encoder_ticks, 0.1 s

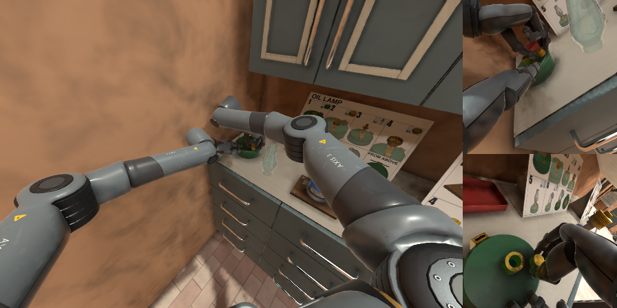R joints 84 32 -91 47 82 -109 149, 672 -286 70, 0 -4 -100, -49 -87 3, 22, tips 17 27 124, 25 66 125, 6 64 124, -13 42 57. L joints 77 23 -82 73 69 -35 19, 651 -145 27, 7 -9 -99, -58 81 -11, 29, tips 58 -103 74, 34 -144 95, 6 -153 101, -22 -144 97. Torso joints 652. Base. Head -16 41. Camera 128 -22 535, 73 -21 -66, -27 -96 0
3004,2415,1013,2583,2980,812,3739,22,17,27,124,25,66,125,6,64,124,-13,42,57,2926,2305,1120,2879,2835,1647,2265,29,58,-103,74,34,-144,95,6,-153,101,-22,-144,97,652,0,0,2048,1867,2516

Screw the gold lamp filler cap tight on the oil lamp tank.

3011,2499,992,2747,2933,869,3669,25,17,25,124,25,69,125,6,67,124,-13,42,57,2935,2283,1114,2843,2879,1613,2236,14,58,-104,74,33,-144,95,5,-133,119,-22,-145,97,650,0,0,2048,1867,2516
